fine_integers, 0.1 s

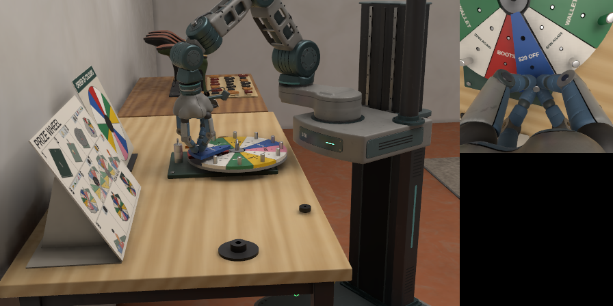R 458 -152 84, -11 -6 -99, 88 46 -12, 7, tips 0 -13 156, 13 0 157, 0 13 157, -12 0 157. Base. Camera 1230 1215 552, -52 -80 -30, -83 55 -3
45801,-15151,8374,-15921,-26323,1637,665,0,-1265,15624,1278,0,15715,0,1300,15668,-1248,0,15717,0,0,0

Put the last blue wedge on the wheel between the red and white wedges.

45790,-15153,7791,-15910,-26332,1631,0,0,-51,14941,-836,0,14459,0,-598,14470,862,0,14461,9,0,-2
